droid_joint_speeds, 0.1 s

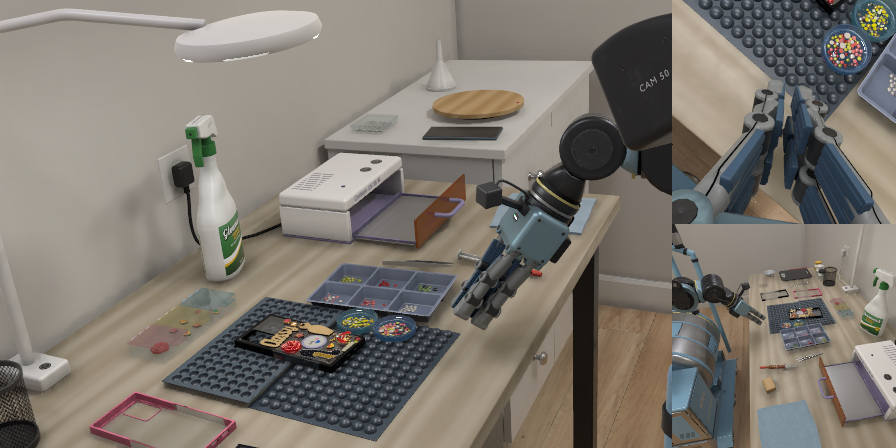R joints -101 -1 132 12 55 -22, 104 550 70, -28 53 -80, 88 48 1, 8. Camera -836 181 618, 79 47 -38, 47 -87 -11

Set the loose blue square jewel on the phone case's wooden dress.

[-0.25, 0.39, -0.04, -0.73, -0.16, 1.20, 0.93]
